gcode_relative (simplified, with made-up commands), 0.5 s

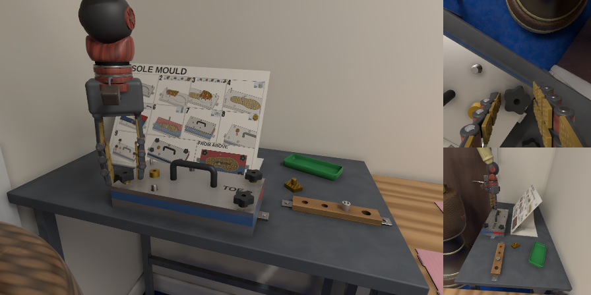R 457 35 81, 0 -1 -100, -50 86 -1, 44. Camera 17 -252 320, 92 19 -35, 21 -98 3

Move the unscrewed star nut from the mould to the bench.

G91 G1 X0.1 Y-0.2 Z0.2 A0.3 B0.2 C-60.1 S44.4
